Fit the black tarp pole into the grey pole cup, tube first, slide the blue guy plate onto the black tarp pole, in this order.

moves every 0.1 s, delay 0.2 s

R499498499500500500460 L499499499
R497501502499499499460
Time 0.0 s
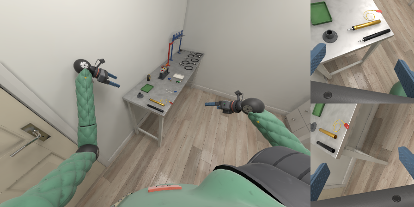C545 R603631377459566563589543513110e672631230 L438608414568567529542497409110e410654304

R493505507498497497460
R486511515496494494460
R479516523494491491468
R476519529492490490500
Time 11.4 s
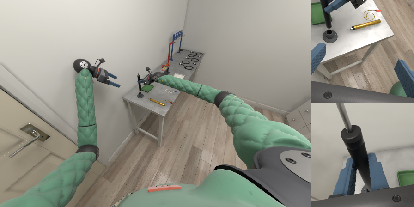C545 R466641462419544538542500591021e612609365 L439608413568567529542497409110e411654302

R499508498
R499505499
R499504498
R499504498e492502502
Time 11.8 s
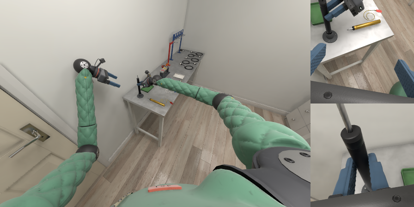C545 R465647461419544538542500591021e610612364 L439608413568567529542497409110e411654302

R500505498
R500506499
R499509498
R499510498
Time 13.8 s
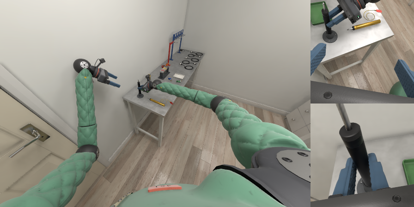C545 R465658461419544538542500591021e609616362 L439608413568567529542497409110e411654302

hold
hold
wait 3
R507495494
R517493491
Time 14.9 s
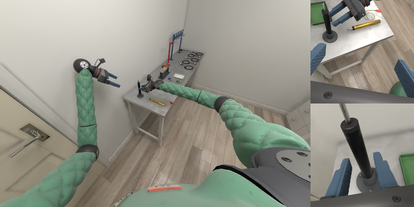C545 R472656459419544538542500591036e616615360 L439608413568567529542497409110e411654302

R555496508500486489500
R555496510500485488500
R556498511499484488500
R555498512499484488500
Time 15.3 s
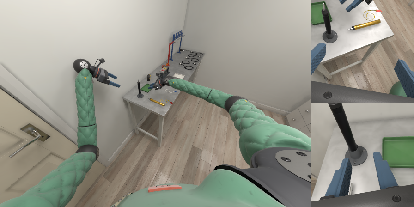C545 R493654461420553527530496595036e627610357 L439608413568567529542497409110e410654302

R556499513499484487500 L499498498
R557498514499484487500
R557499514499484487500
R556500515500484487500
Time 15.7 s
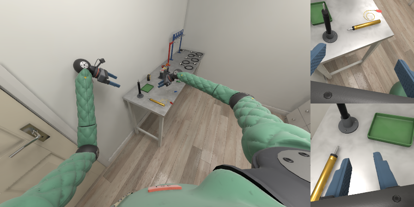C545 R516654466426566509507494600036e631604357 L439608413568567529542497409110e410654302

R557501515500484487500
R557503515499485487500
R557505515499486487500
R553508515500488489500
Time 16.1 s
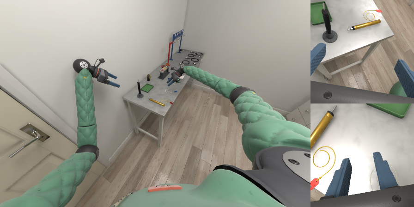C545 R543655473440579491480496598036e628595363 L438608413568567529542497409110e410654302

R542515511500492492500
R530520508500496495500
R514521503500498497500
R503516500
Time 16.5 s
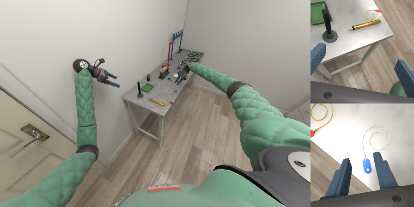C545 R561659479451585483466500594036e623592366 L438608412568567529542497409110e410654302

R498509498
hold
R499499498
hold
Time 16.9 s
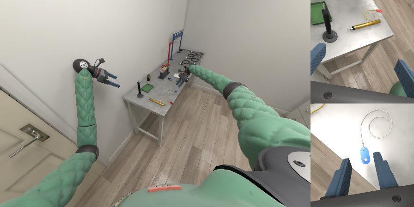C545 R565666480453586482465501594036e620594367 L438608412568567529542497409110e410654302

hold
R498502498
R497508498
R496516497501501500500
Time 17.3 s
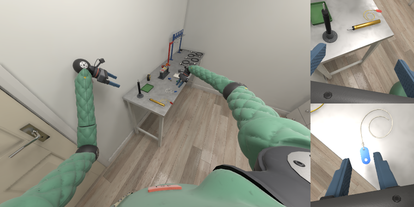C545 R565667480453587482465501594036e620595367 L438608412568567529542497409110e410654302

R495520497
R495522496
R495521497
R497518497
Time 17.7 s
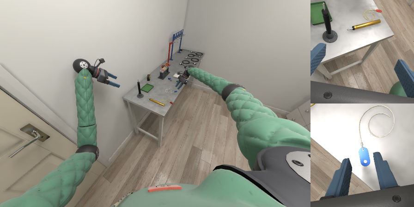C545 R564673479453587483465500594036e619597367 L438608412568567529542497409110e410654302

R497513497
R497509498
R497506498
R498502498
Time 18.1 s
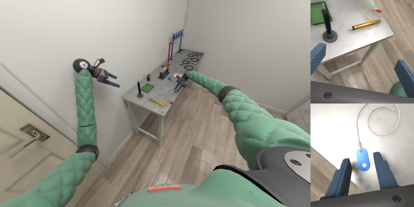C545 R562681479453587483465500594036e615601367 L439608412568567529542497409110e410654302

R500499498
hold
hold
R500499498500501500465
hold
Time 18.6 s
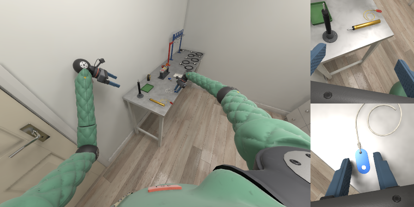C545 R562683479453587483465500594036e614602367 L439608412568567529542497409110e410654302

hold
hold
R499499498
hold
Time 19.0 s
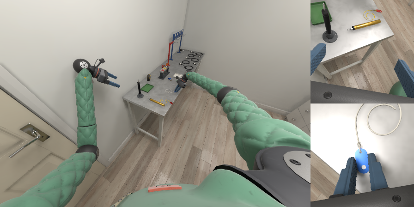C545 R562683479453586483466500594019e614602367 L439608413568567529542497409110e410654302

R498495498
R495487497
R491475497
R486463496
R481454496500503500500
R476451495500508499500e504483505
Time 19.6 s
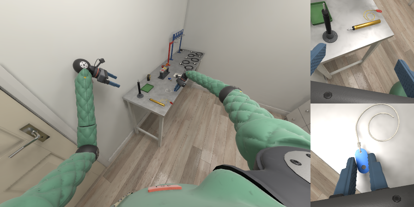C545 R559678478453587483466500594019e616600366 L439608412568567529542497409110e410654302

R469452494500512499500
R465455494500515500500
R461461493499516500500
R458463494499517500500
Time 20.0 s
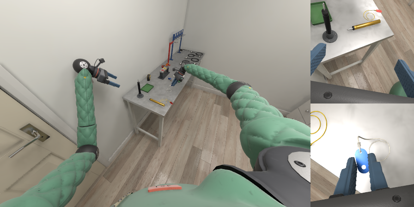C545 R549659476453587489478500598019e624593366 L438608412568567529542497409110e410654302

R455467493500517499500
R453469492500517499500
R451471491500517499500
R451475491500517499500
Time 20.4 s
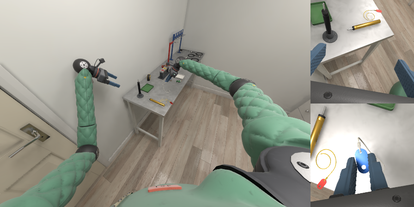C545 R531645474452588500503501600019e626588366 L439608412568567529542497409110e410654302

R450478490500517500500
R449477491500517500500
R450479491500517499500
R448479490500517499500
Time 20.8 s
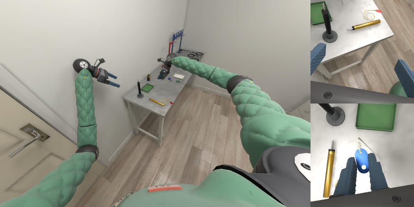C545 R512635471454588512527501596019e623585369 L439608412568567529542497409110e410654302

R450480490500517499500
R448481490500517499500
R450483491500515499500
R450485490500514499500e456492516
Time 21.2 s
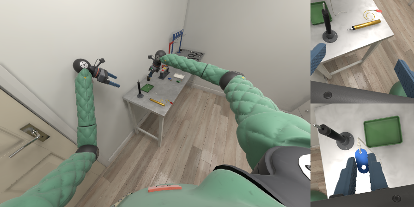C545 R491628468460589522549501587019e613581374 L439608412568567529542497409110e411654302

R454490491501510499500
R460498491501506499500
R469506492
R480511495
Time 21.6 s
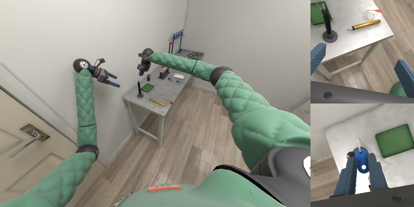C545 R472624464465589528563500577019e600578380 L439608412568567529542497409110e411654302

R489514497
R495512498500500501500
R499508498
hold
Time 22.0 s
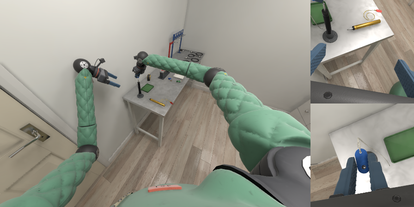C545 R464629463466589529564500577019e592580381 L439608412568567529542497409110e411654302

hold
hold
hold
R500499499
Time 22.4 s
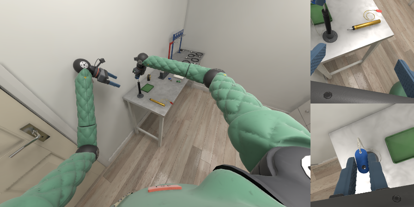C545 R464631463465589529564500576019e592581381 L439608412568567529542497409110e411654302

hold
R501499499
hold
hold
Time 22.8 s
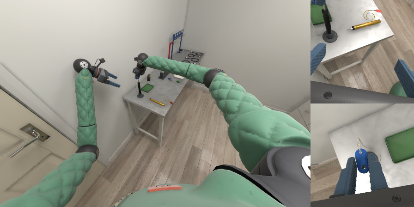C545 R464631463465589529564500576019e592581381 L439608412568567529542497409110e411654302

hold
hold
hold
hold
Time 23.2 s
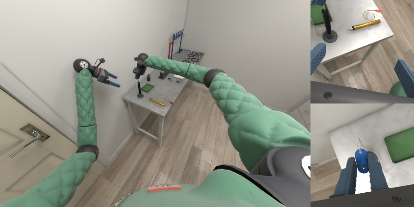C545 R464631463465589529564500576019e592581381 L439608412568567529542497409110e411654302

hold
R500499498
R500500497
R500502497
R500503498
R500503499
R499503499
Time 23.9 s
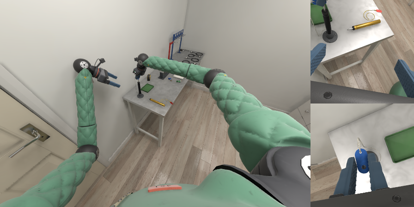C545 R465632463465589529564500576019e592582380 L439608412568567529542497409110e411654302

R499504499
R500505499
R500507499
R500509498
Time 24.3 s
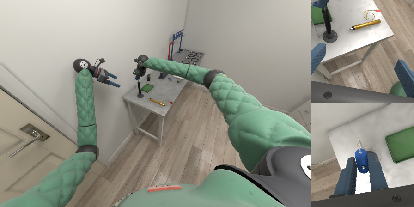C545 R465634463465589529564500576019e592583380 L439608412568567529542497409110e411654302

R500509498
R500509498
R499506499
R499504499
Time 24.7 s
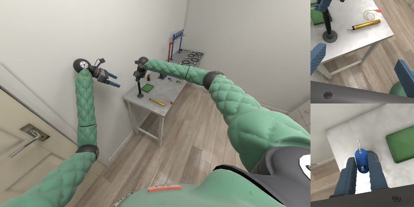C545 R465638463465589529564500576019e592585380 L439608412568567529542497409110e411654302

hold
R500499498
hold
hold
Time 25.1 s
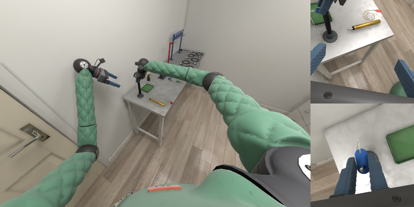C545 R465640463465589529564500576019e592586380 L439608412568567529542497409110e411654302

hold
hold
hold
R499498498
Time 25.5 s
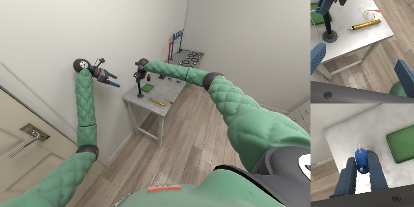C545 R465640463465589529564500576019e592586380 L439608412568567529542497409110e411654302

hold
hold
R499498499
hold
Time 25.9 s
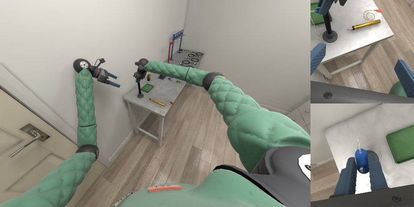C545 R464640462465589529564500576019e592586380 L439608412568567529542497409110e411654302

hold
hold
hold
hold
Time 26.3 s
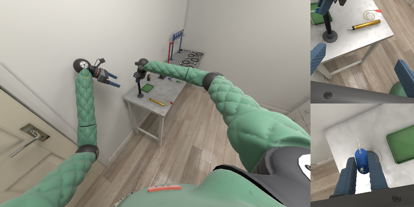C545 R464640463465589529564500576019e592586380 L439608412568567529542497409110e411654302

R500499499500500500540
R500499499500500500540
R500498498500500499540
R499498498500500499524
R499498498500500500500
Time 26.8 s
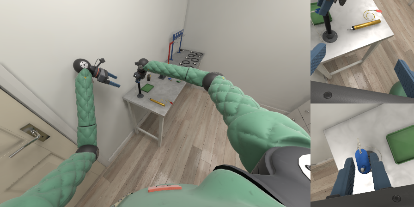C545 R464640463465589529564500576036e592586380 L439608412568567529542497409110e411654302

R501494497
R504487495
R508476491
R511468485
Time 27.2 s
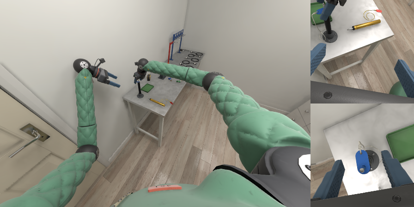C545 R465640462466589529564500576060e592586380 L439608412568567529542497409110e411654302

R511461479
R511457475
R509461474
R507467475
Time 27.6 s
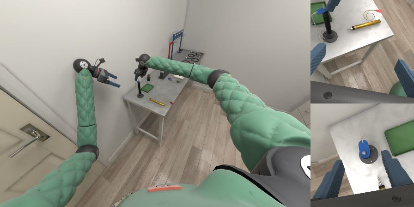C545 R469628457466589529565500576060e599581379 L439608412568567529542497409110e411654302

R504476479
R502483485
R500490491
R500495495
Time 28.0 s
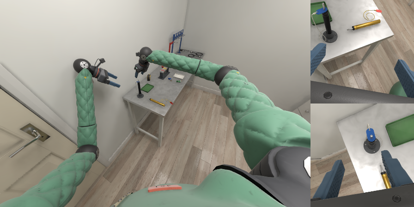C545 R472615448466589529565500576060e605576378 L439608413568567529542497409110e411654302

hold
hold
hold
hold
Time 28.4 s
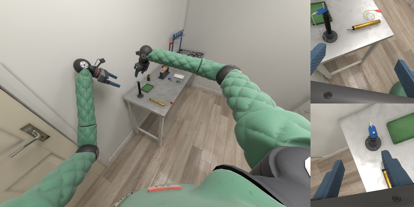C545 R472613446466589529564500576060e606575378 L439608413568567529542497409110e411654302

hold
hold
hold
hold
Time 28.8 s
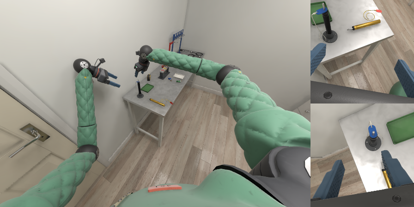C545 R472613446466589529564500576060e606575378 L439608413568567529542497409110e411654302

hold
hold
hold
hold
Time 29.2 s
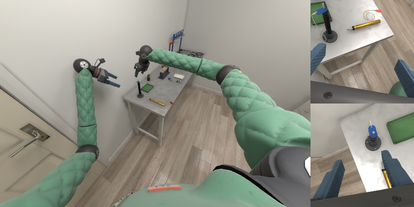C545 R472613446466589529564500576060e606575378 L439608413568567529542497409110e411654302

hold
hold
hold
hold
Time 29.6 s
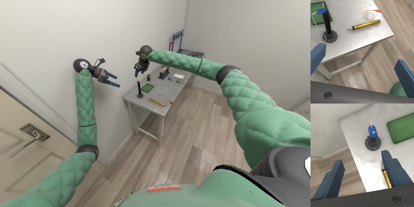C545 R472613446466589529564500576060e606575378 L439608413568567529542497409110e411654302

done
